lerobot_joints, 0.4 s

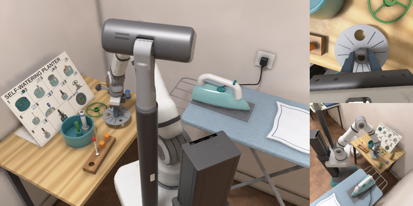R joints -7 34 117 9 27 -65, 532 78 73, 3 8 -100, 90 -44 -1, 33. Torso joints 481. Base. Camera -537 329 1107, 68 -29 -67, -40 -91 -1
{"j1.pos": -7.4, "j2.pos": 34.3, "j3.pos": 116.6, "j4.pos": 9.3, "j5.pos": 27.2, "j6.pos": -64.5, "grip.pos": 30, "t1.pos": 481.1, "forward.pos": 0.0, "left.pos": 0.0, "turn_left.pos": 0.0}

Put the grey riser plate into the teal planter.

{"j1.pos": -10.7, "j2.pos": 30.4, "j3.pos": 118.9, "j4.pos": 7.4, "j5.pos": 27.6, "j6.pos": -41.4, "grip.pos": 0, "t1.pos": 481.2, "forward.pos": -0.1, "left.pos": 0.0, "turn_left.pos": 0.0}
